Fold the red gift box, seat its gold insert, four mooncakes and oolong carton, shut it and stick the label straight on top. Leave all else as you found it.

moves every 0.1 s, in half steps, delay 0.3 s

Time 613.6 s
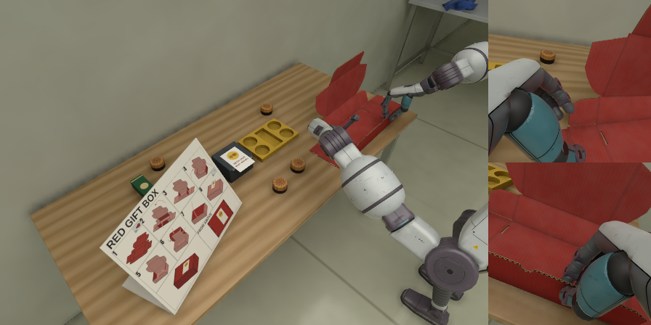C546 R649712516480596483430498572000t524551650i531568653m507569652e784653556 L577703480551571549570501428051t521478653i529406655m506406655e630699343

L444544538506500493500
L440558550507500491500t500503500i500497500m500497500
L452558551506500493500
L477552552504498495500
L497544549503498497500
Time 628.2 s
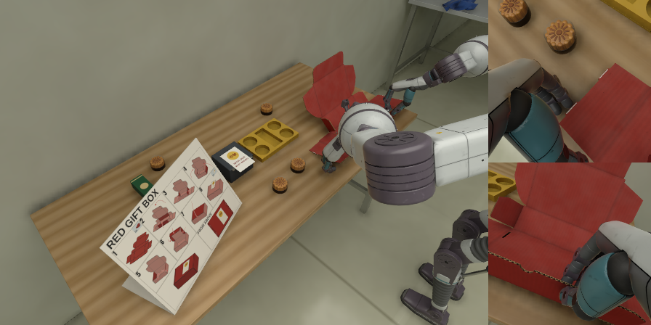C546 R649704515481597483430499572000t524551650i531568653m507569653e782650558 L587718460542584534580448531074t521489653i530394655m506395655e569609348

L502502499
R501502498 L503500497
Lm500499500
hold
hold
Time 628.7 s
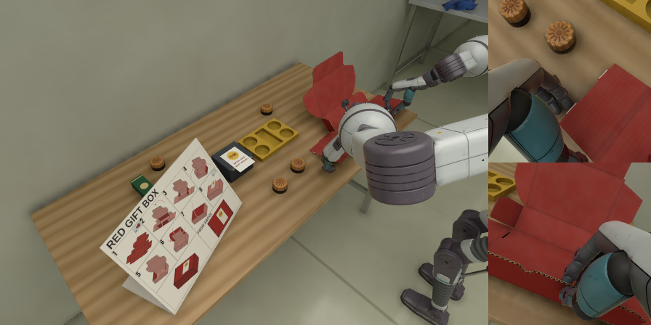C546 R649704515481597483430499572000t524551650i531568653m507569653e782650558 L587718460542584534580448530074t521489653i530394655m506395654e569609348

L508502508
L516502517
L523502521
L522502519
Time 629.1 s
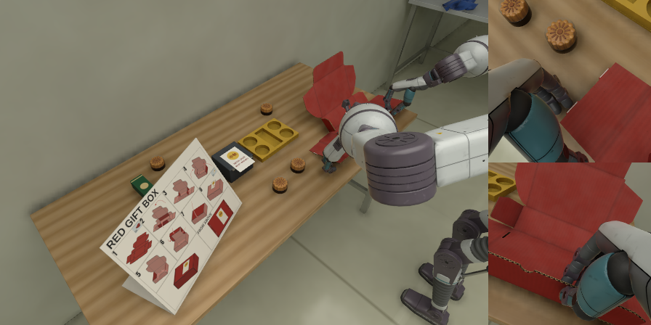C546 R649705515481597483430499572000t524551650i531568653m507569653e782650558 L587718460542584534580448530075t521489653i530394655m506394654e569609347

L513502512
Li500502500
L503502503501500498500i500504500
hold
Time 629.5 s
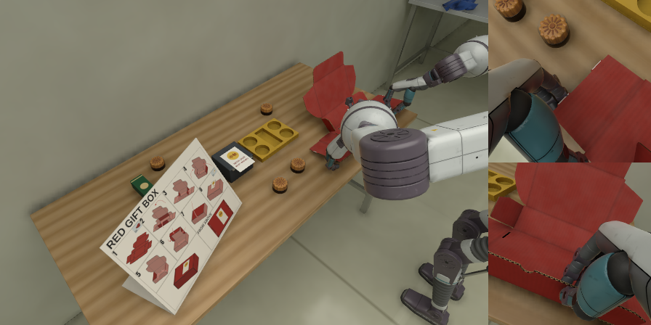C546 R649705515481597483430499572000t524551650i531568653m507569653e782650558 L591718464542584534580448531076t521489653i530392655m506394654e568610352

Li500505500
Li500505500
R499504498 L504500501i501506500
R499514498 L503494503
R499528498 L503488505
R499536498 L503484505i500505500
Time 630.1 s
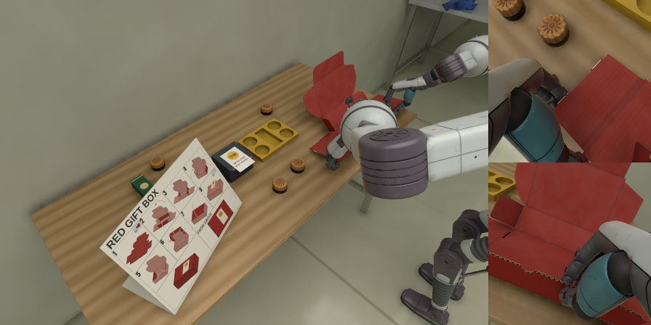C546 R649705515481597483430499572000t524551650i531568653m507569653e783650558 L591718464542584534579448531076t521489653i529392654m506394654e568610352

R501536498e501508496 L501484504
R500522500
Li500501501
Li500500501
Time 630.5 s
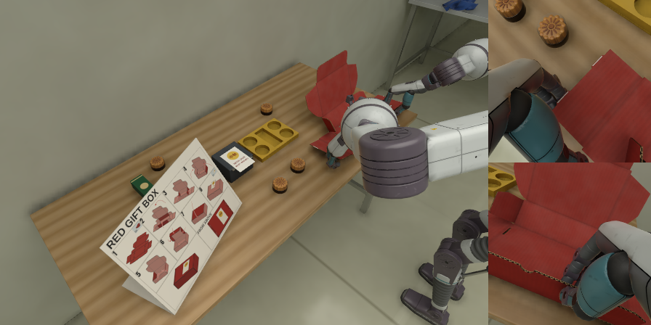C546 R649709515481597482430500572000t524551651i531568653m507569653e783652557 L592716465542584534579448531074t521489653i530396654m506394654e568610352

Li500499500
Li500499500
hold
L500498500i500499500
hold
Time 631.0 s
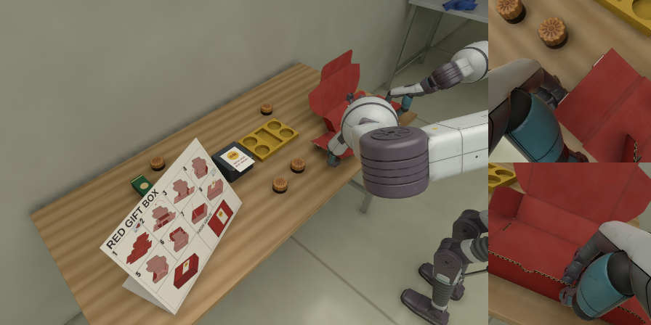C546 R649712515481597483430499572000t524551651i531568653m507569653e783652556 L592715465542584534579447531074t521489653i530396655m506394654e568609352

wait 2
R500508500
R500512500
R500518500
R499522502
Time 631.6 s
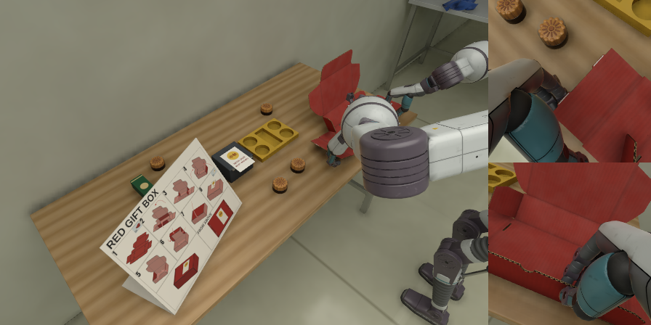C546 R649712515481597483430499572000t524551651i531568653m507569653e783652556 L592715465542584534579447531074t521489653i530395655m506394654e568609352

R499528502
R500532500499500498500
R500532500
hold
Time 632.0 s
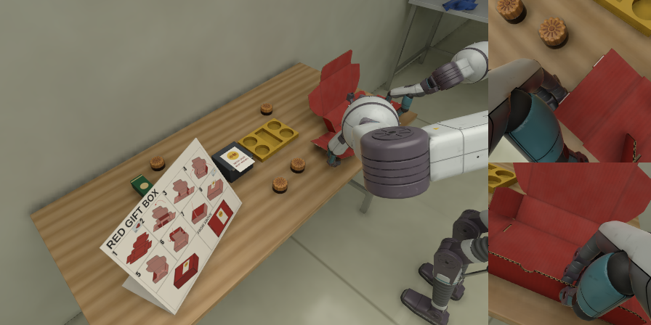C546 R649712515480596483430499572000t524551651i531568653m507568652e783653556 L592714465542584534579447531075t521489653i530394655m506394654e568609352

hold
L510468524492498514500
L521436543486498527500e482474584
L531424561484498535500e481468619
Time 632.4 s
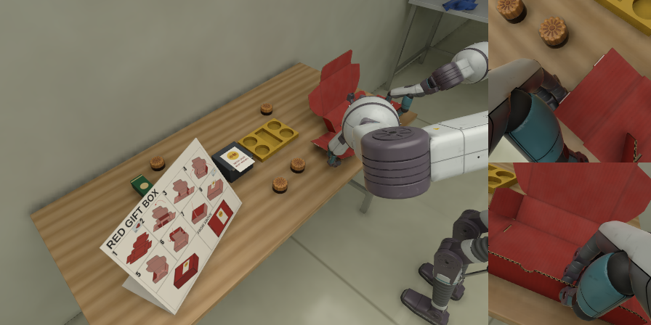C546 R649712515480596482430498572000t524551650i531567653m507568652e783653556 L592715465542584534579447531075t521489653i530394655m506394654e568609352

L535440560481496536500i500501500e485474635
L530458554481494536500e493484642
L521478543480494536500e501492637
L497508526481496536500e507504614
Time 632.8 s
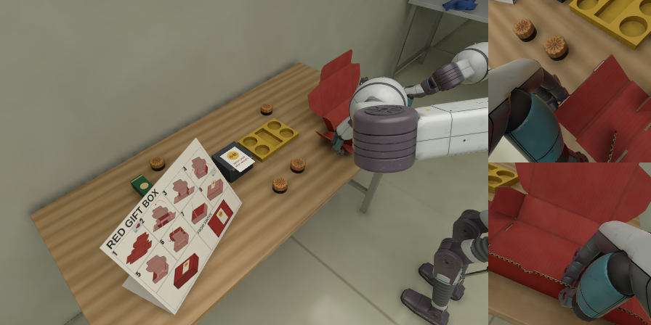C546 R649713514480596482430499571000t524548651i531565652m507567651e783653556 L597702473522594526587469537075t521489653i530393655m506394654e565604372

R499528504 L478532511483496532500i500502500e509512586
L477530502490496522500
L487512501495498509500
hold
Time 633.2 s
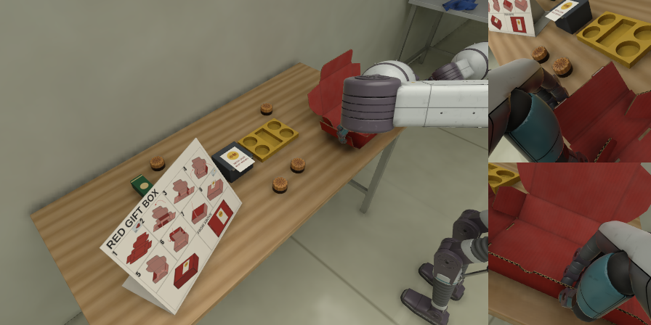C546 R649713514480596482430499571000t524548651i531565652m507566651e783653556 L598701477500599516590493542075t521489653i530394655m506394654e566604391

hold
hold
hold
L496504505
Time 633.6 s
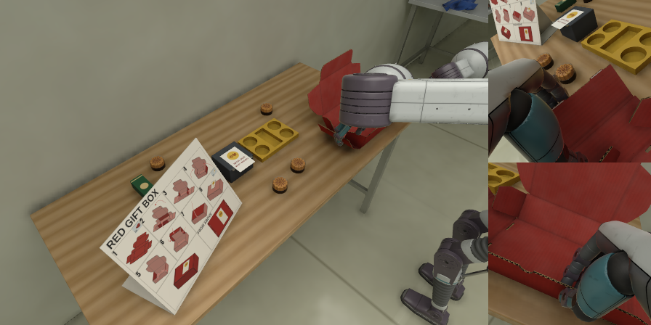C546 R649713514480596482430499571000t524548651i531565652m507566651e783653556 L595704477494599513590500544075t521489653i530394655m506394654e566605397

L494506507
hold
hold
hold
L488524505485502500500t500503500i501499500m500498500
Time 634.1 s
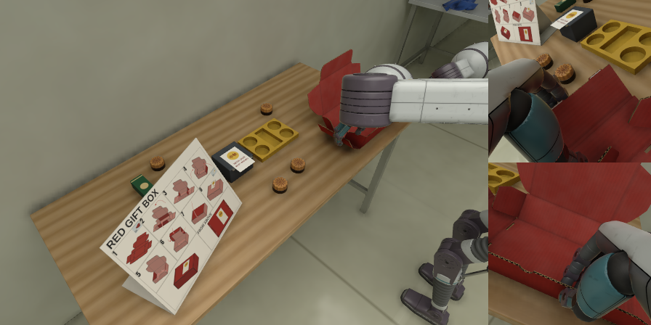C546 R649713514480596482430499571000t524548651i531565652m507566651e783653556 L595704477494599513590500544075t521489653i530394655m506394654e567605397

L479546509471502500500t500502500m500499500
L476558512464502502500t500504500i501496500m500496500
L479554515465502505500t500501500i500499500m500499500e518520576
L488548513470502510500e522520577
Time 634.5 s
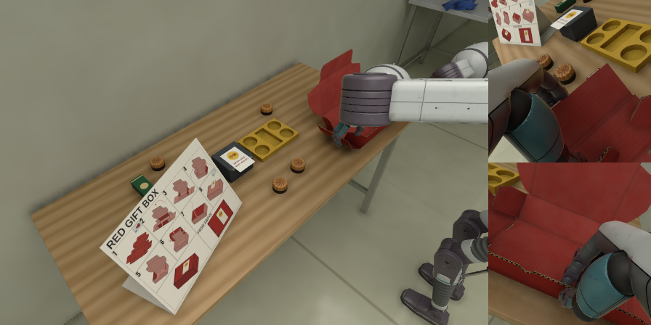C546 R649713514480596482430499571000t524548651i531565652m507566651e783653556 L594707477494600507590503543077t521491653i530393654m506393654e567606398

L498540516477504514500t501498500i500501500m500502500e524522575
L506530516485504517500t501495500i500505501
L510524517490504514500t501483500i500513501m500505500
L510516517493502510500t502471497i500522500m500509499
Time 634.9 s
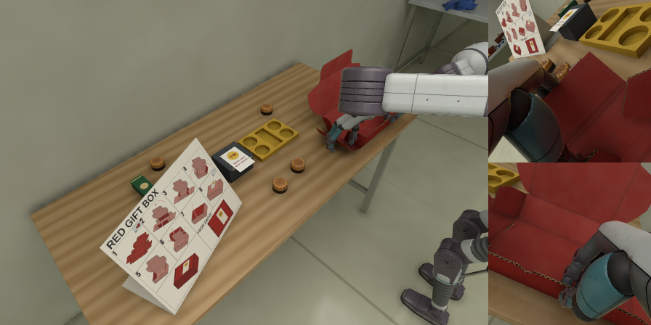C546 R649713515480596482430499571000t524548651i531565652m507566651e783653556 L590717478487598484590518540081t521492653i529389654m506392654e572611416

L506514514496502507500t503464493i500526497m500512498
L507512512496502505500t502477495i500517498m500508499
L507508512t501485496i500517497m500515499
Lt499498501i500509499
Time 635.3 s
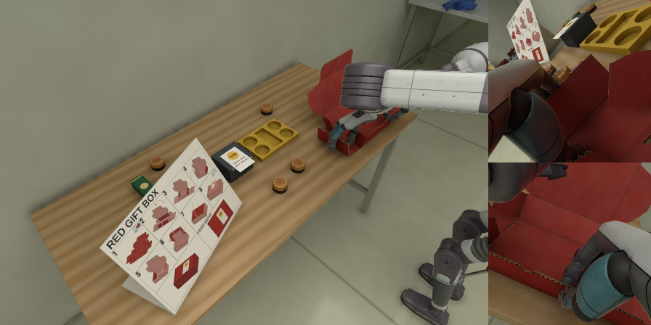C546 R649713515480596482430499571000t524548651i531565652m507566651e783653556 L591720480480596480589526538047t523469652i529404655m506399654e574614422

L500506506499500502500t499506503i500505500m500508500
Lt498510504i500502501m500503501
Lt499509503
Lt499506502
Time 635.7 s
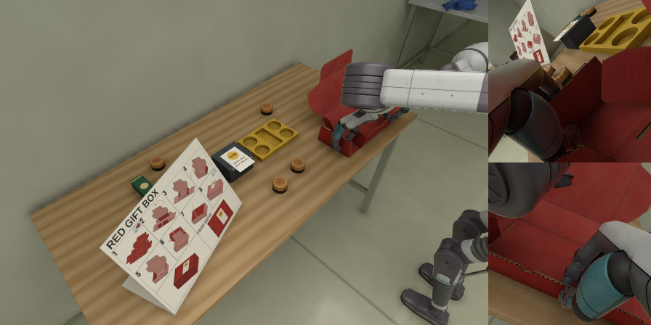C546 R649713515480596482430499571000t524548651i531565652m507566651e783653556 L592720482478595479588529537014t523451648i529418653m506415652e576616425

Lt500505501i500502500
Lt500504501i501501500m500500501
R497526503499502498500 Lt500504501i501500500
R495524505499504498500
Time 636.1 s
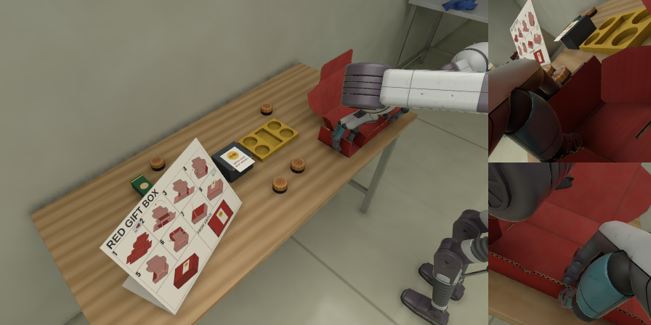C546 R649713515480596482430499571000t524548651i531565652m507566651e783653556 L592721482478595479588529538024t522461652i529417654m506417654e576616426

R492524506501506498500 L499502504t500502500m500499500
R490526506 Lt500502500i500501500
R493528504
hold
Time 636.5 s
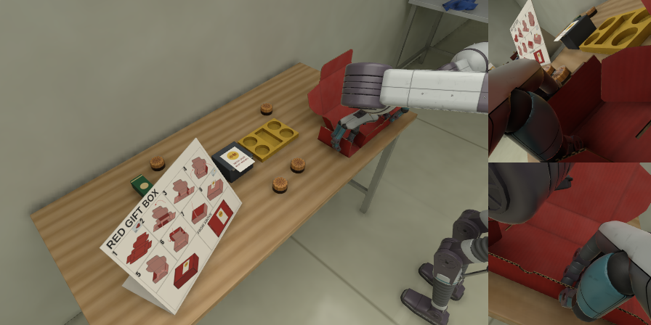C546 R649713515480596482431499573000t524548651i531565652m507566651e783653556 L592721482478595479588529537029t522465653i530415655m506416654e576616426

hold
L506500510506500487500t500501500i500501500
L514494518511498474500t500505500i500498500m500497500e485486467
L515486521516496467500t500511501i500493500m500491501e480482453
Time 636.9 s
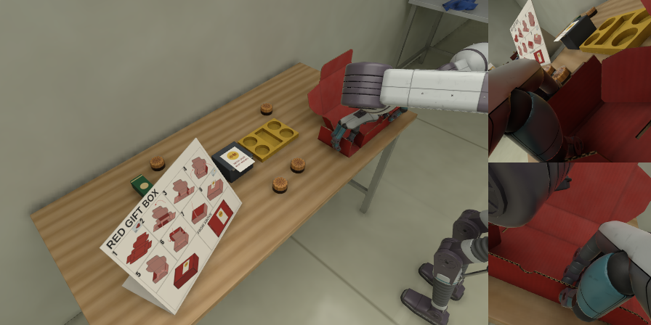C546 R648713516479596483432498573000t523549651i531565652m507566651e782654556 L592720482478595479588529538030t522466653i530415655m506415654e576616426

L514484518518498466500t500514500i500491499m500487500e478484446
L511486513520498466500t500513500i500494499e477488435
L511488513522498467500t500502500i500506500m500502500e479494434
L510490515522498467500t500502500i501508500m500502500e482498432
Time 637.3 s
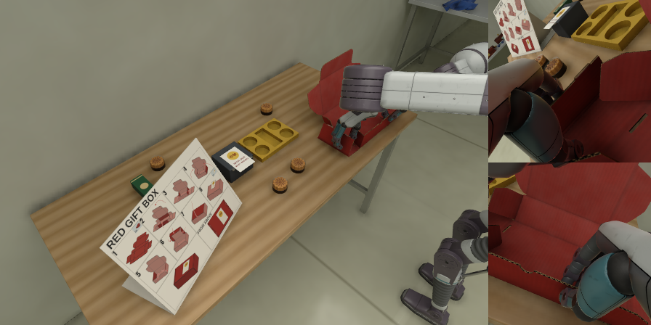C546 R648713516479596483432498573000t523549651i530565652m507566651e782654556 L596718485494599487591511541045t522473653i530405655m506409655e574614420

L513498514523498469500t500504500i501506500m500498500e484504433
L517502515525500470500t500510499i501501499m500493499e488508432
L518506516526500474500t500506500i501506499m500497500e489512435
L513508512526500480500t499508500i500503499m500496500e493514442
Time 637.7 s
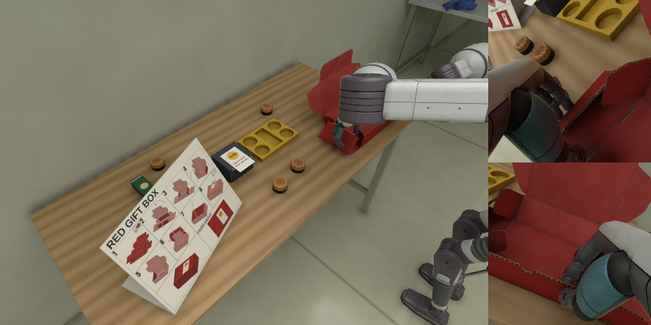C546 R648713516479596483432498574000t523549651i530565652m507566651e782654556 L599715488518598503589482542058t522480653i530399655m506404655e568612404

L510512507523502486500t499506500
L498500499521502491500t499507500i500498500m500497500
L487490488518502495500t500504500m500499500
L472480475516502494500t500506500i500494501m500496500
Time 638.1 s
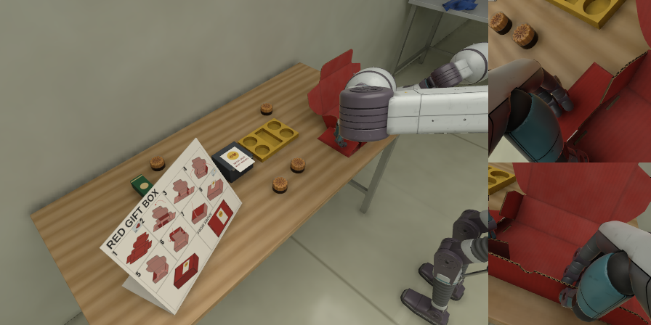C546 R648713516479596483432498574000t523549651i530565652m507566651e782654556 L603716490532593519585463537068t521488653i530401654m506398655e567615393

L462476466513502489500t500503500m500497500
L457480461513502485500t499505499i500491500m500495500e499482408
L458488463511502484500t500501500i500493500e501482415
L473496478505502489500t500499500i500497500
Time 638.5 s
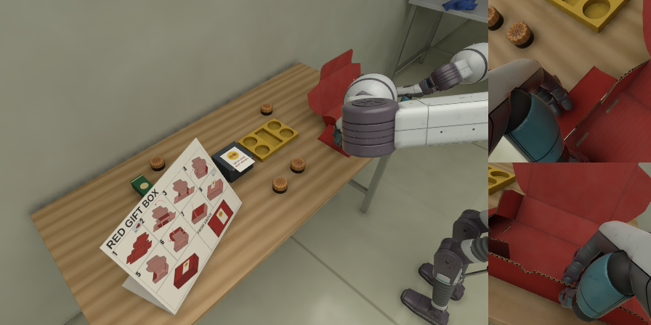C546 R648713516479596483432498573000t524549651i530565652m507566651e782654556 L600713487535589528584457532076t522493653i530397655m506396655e566614383

Lt500497501i500501500
L497502503501500498500
hold
hold
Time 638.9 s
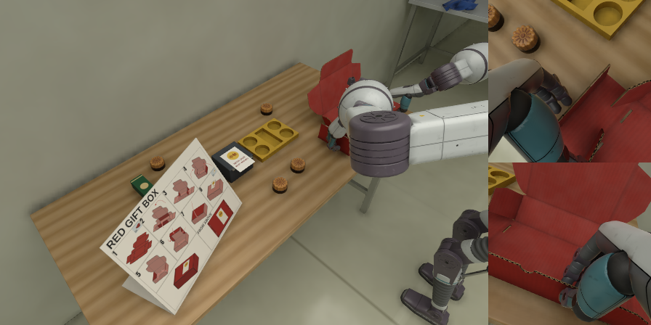C546 R648713516479596483432498574000t523549651i530565652m507566651e782654556 L595709481543584533581448528082t521494653i530390655m506392655e566611367

hold
L498504501
L498506501
L498506499
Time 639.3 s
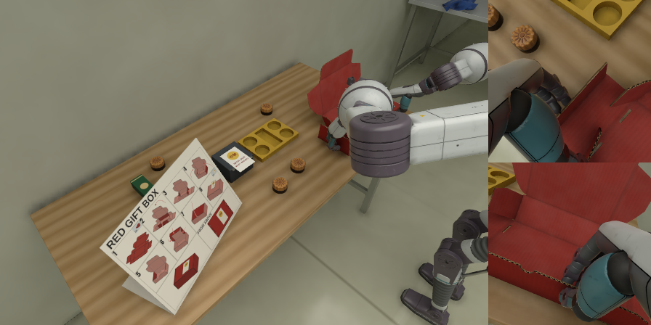C546 R648713516479596483432498574000t523549651i530565652m507566651e782654556 L595709481543584533580448528080t521492654i530391655m506392655e566611367

hold
hold
hold
L497460503
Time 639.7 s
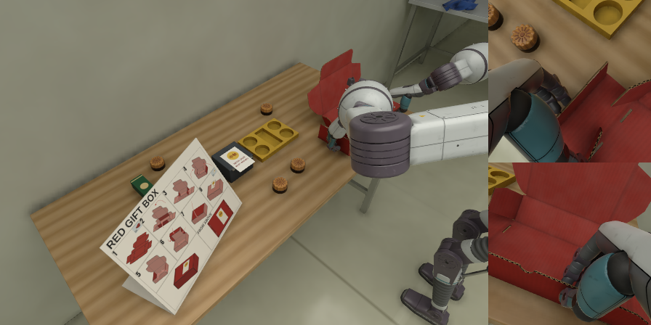C546 R648713516479596483432498574000t523549651i530565652m507566651e782654556 L595710481543584533580448528080t521492654i530391655m506392655e566611367

L498422501500502500500i500501500
L499412502501508504500i500502500m500501500e499458483
L502438501500516506500t500495500i500504500m500503500
L504466501504524509500t500499500i500501500m500501500
L506488502505530512500t500496500i500503500m500502500
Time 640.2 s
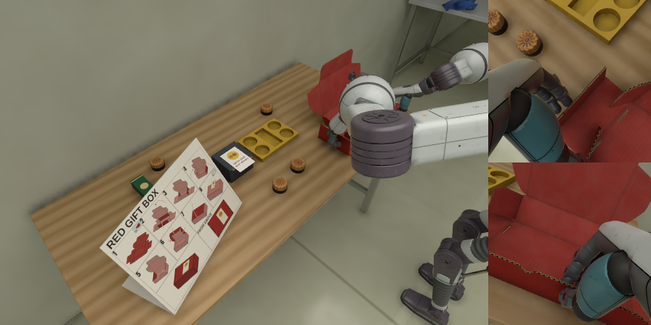C546 R648713516479596483432498574000t523549651i530565652m507566651e782654556 L594700481543584533581448527080t521492654i530392655m506392655e566607364

L508500502506532514500t500501500i500499500m500499500
L508502502508534517500i500501500m500501500
L508504500508534517500t500500499e502496484
L509504498508534517500e502496484
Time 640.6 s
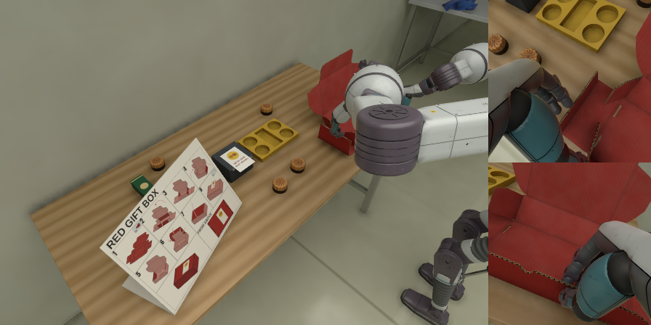C546 R648713516479596483432498574000t523549651i530565652m507566651e782654556 L596693480542586529587453514075t521490654i530394655m506394655e566604362

L508504500508534517500t500499500i500502500m500501500e502498484
L509506498508534517500t500494500i500505500m500504500e503502482
L508504500508534515500t500499500i500501500m500501500
L510504501508534515500t500499500m500501500
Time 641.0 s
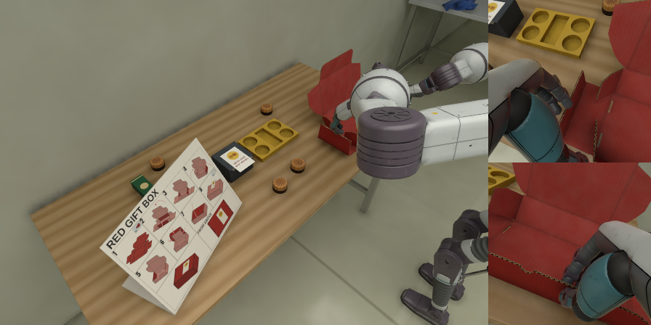C546 R648713516479596483432498574000t523549651i530565652m507566651e782654556 L598693480537590523593466486074t521489653i530395655m506395655e567604359

L509504498508534515500i500499500
L509506498506534516500
L509506498506534516500t500499500i500501500m500501500
L510504501508534515500m500502500e505498481
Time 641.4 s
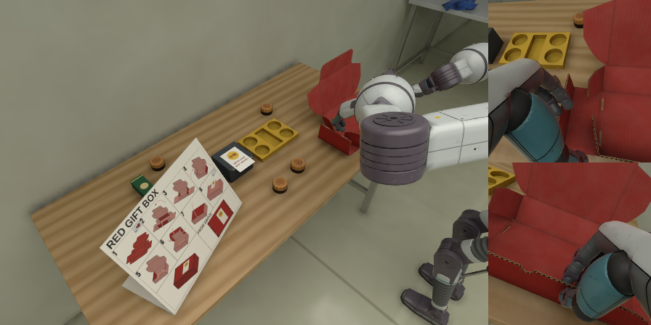C546 R648713516479596483432498574000t523549651i530565652m507566651e782654556 L600693479531593520590478462070t521487653i530397655m506397655e567604355

L508504500508532515500t500496500i500502500m500501500e504496478
L510504501508532515500t500499500m500501500
L519508507507528512500t500497500i500502500m500502500
L527506516504520509500t500490499i500507499m500505499
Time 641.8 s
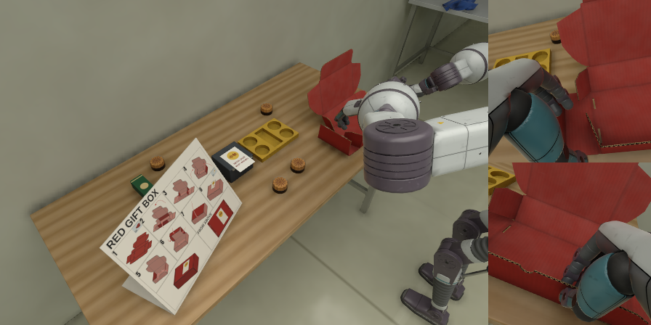C546 R648713516479596483432498574000t523549651i530565652m507566651e782654556 L603694479524595517579491440068t521486653i530398655m506398655e568604351

L536508527503512505500t500498500i500503500m500503500
L542510535t500496500i500503500m500502500e490510551
L547512538t501486498i500510499m500506499
L551510541t500498500i500503500m500503500
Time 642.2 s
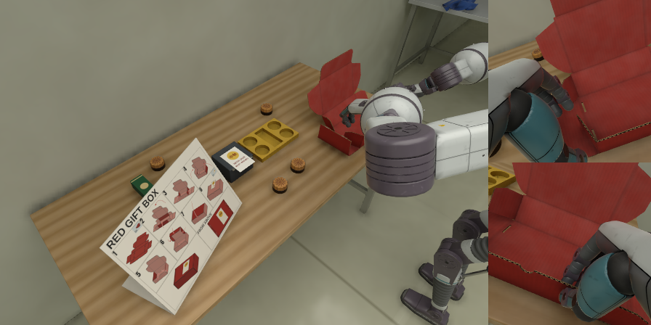C546 R648713516479596483432498574000t523549651i530565652m507566651e782654556 L606695480519597517569499427061t522482653i530401654m506400654e568605351

L551510539t500500501i500502500m500504500
L547508538t500500501i500501500m500501500e494514567
L528506525t500501500i500500501m500501500
L509504511t500499499i500500501
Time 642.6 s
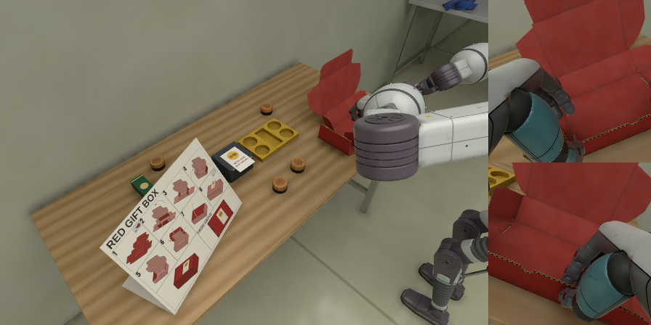C546 R648713516479596483432498574000t524549651i530565652m507566651e782654556 L618696488519597518567500426046t522474652i530408654m506405654e566610367

Lt499502500i500499500m500501500
hold
hold
hold
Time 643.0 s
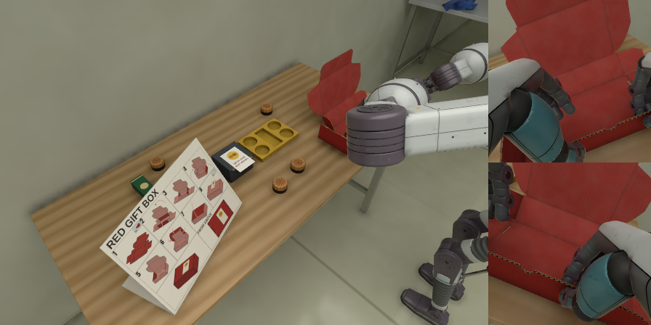C546 R648713516479596483432498573000t524549651i530565652m507566651e782654556 L623697492519597517567500426047t522475653i530408655m506406654e566611373

L497502503
L496500505
hold
L497502503
hold
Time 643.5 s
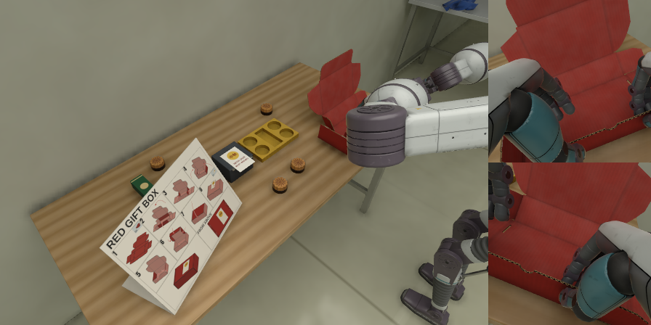C546 R648713516479596483432498574000t523549651i530565652m507566651e782654556 L623697492519597518567500426048t521476653i530408654m506407654e566611373

hold
L496526501t500498500i500502500m500502500
L494548500t501494499i500503500m500501500
L494562500t500499500i500501500e503530505
L494558500t500497500i500503500m500503500
L496552501t500497500i500504500m500504500
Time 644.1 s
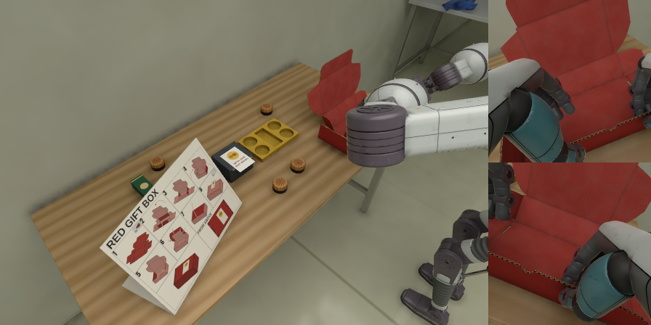C546 R648713516479596483432498574000t524549651i530565652m507566651e782654556 L623700492519597518567500426046t521475653i530409654m506408654e566613373

L496542501t500497500m500504500
L496530501t500497500i500504500m500504500
L496518501t500497500i500503500m500504500
L498510501t500497500m500501500
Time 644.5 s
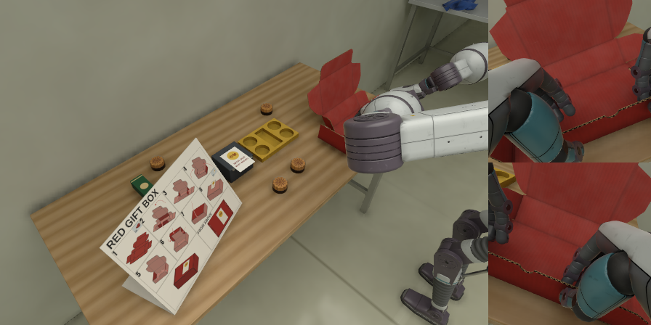C546 R648713516479596483432498574000t524549651i530565652m507566651e782654556 L622710491519597517567500426038t522471653i530413654m506412654e567619374

Lt501486497i500509498m500504499
Lt500499500i500501500m500501500
Lt500496500i500503500m500502500
Lt499506502i500497501m500499501
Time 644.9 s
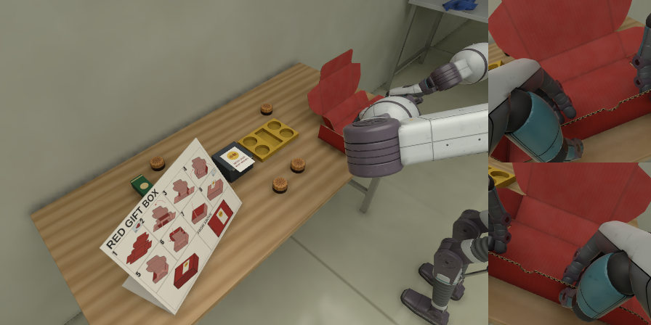C546 R648713516479596483432498574000t523549651i530565652m507566651e782654556 L622713491519597518567500426032t522468653i530416654m506415654e567620374

Lt499503501
L497504503t500491498i500506499m500503499
Lt500499500i500500501m500501500
Lt500499500i500502500m500504500
L498504501i500499501m500499501
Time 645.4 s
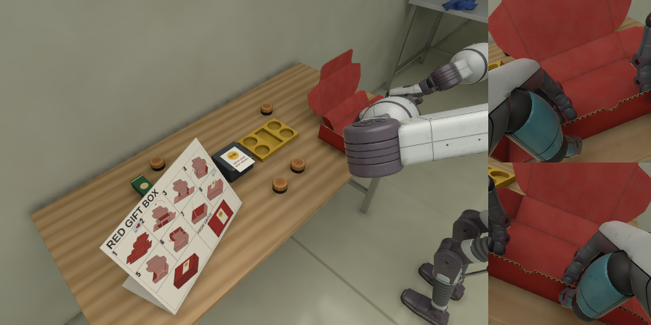C546 R648713516479596483432498574000t523549651i530565652m507566651e782654556 L622713491519597518567500426027t522465653i530419654m506416654e567620374

Lt501492498i500506498m500502499
Lt500501500i500501500m500501500
Lt500499500i500501500m500501500
Lt500494499i500504499m500502500
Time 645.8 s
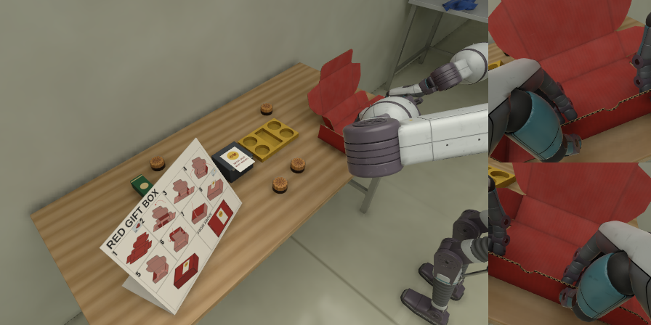C546 R648713516479596483432498574000t524549651i530565652m507566651e782654556 L622714491519597518567500426021t521462653i530421654m506419654e567621374

Lt500500501i500501500m500502500
Li500499500m500500501
Lt501493498i500505499m500503499
Lt500501500i500499501m500501500
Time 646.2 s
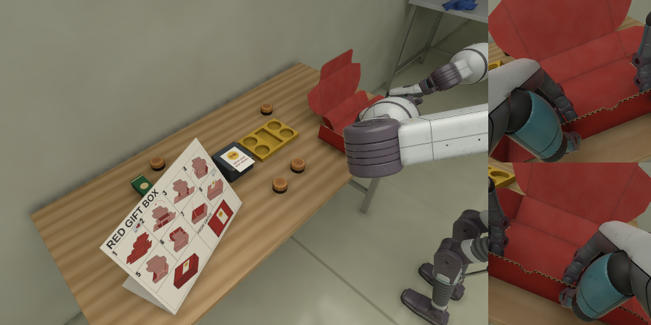C546 R648713516479596483432498574000t524549651i530565652m507566651e782654556 L622714491519597518567500426013t522457652i530426653m506421654e567621374

L498504501t499500501i500501501m500504500
Lm500503501
Lt500496499i500504499m500501500
Lt502485495i500510497m500504498
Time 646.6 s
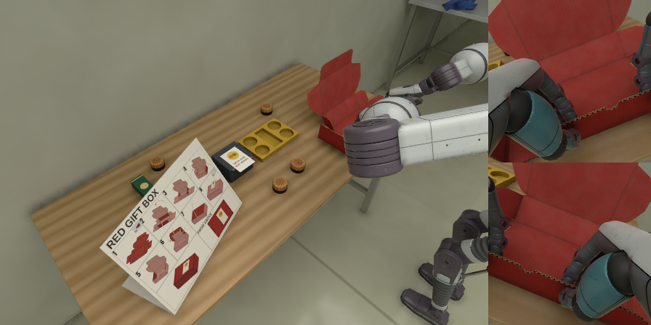C546 R648713516479596483432498574000t524549651i530565652m507566651e782654556 L622714491519597518567500426011t522456652i530426654m506423654e567621374

L497504503t500498500i500502500m500503500
Lt500499500i500499500m500501500
Lt501488495i500507497m500503498
Lt503475489i499515493m500507496
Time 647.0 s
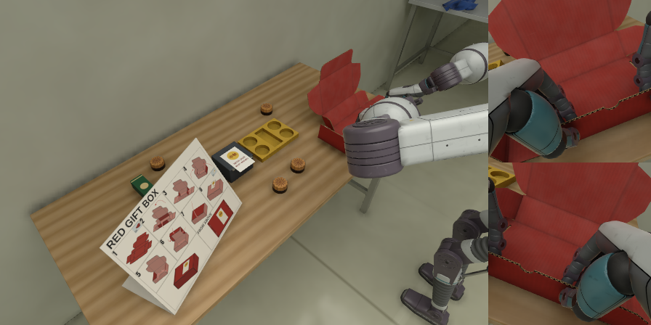C546 R648713516479596483432498574000t524549651i530565652m507566651e782654556 L622714491519597518567500426002t522452651i530432653m506427653e567621374

Lt504473488i499517493m500508497
Li499517493
Lt504474489i500517493
Lt504473488i500518492m501506497
